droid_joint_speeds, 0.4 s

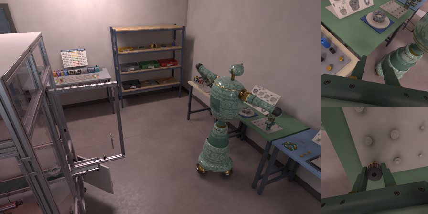R joints 72 73 -104 110 -130 71 -65, 346 -385 890, 0 0 -100, 100 -2 0, 33. L joints 47 128 -93 115 -28 65 -144, 184 463 1079, 38 -66 -65, -86 -51 0, 40. Torso joints 418. Base. Camera -1528 -1557 2198, 35 80 -49, 92 -40 0

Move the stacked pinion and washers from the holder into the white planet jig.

[0.04, -0.35, 0.06, 0.11, -0.17, 0.27, 0.35, 0.79, 0.00, 0.00, 0.00, 0.00, 0.00, 0.00, 0.00, 0.64, 0.000, 0.000, 0.000, 0.000]
